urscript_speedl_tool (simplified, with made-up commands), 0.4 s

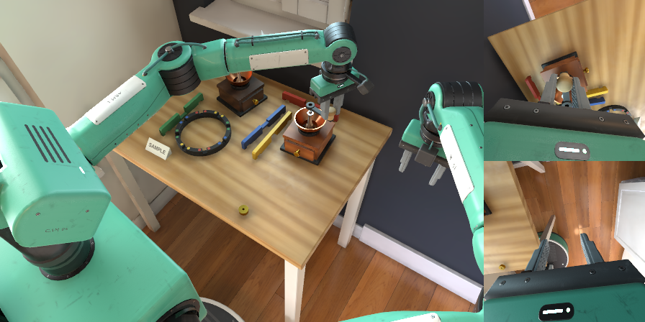R 325 694 483, -1 100 0, 81 1 -59, 55. L 169 717 707, 0 100 -1, -90 0 -44, 25. Base. Camera 908, -7 79 61, 100 9 0

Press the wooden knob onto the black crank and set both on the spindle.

right: speedl(in_tool([0.000, 0.000, 0.000, 0.00, 0.00, 0.00]), a=5)
right: rq_move(127)
left: speedl(in_tool([-0.001, -0.005, 0.053, 0.00, 0.00, 0.00]), a=5)
left: rq_move(255)
set_base([0.000, 0.000, 0.000])
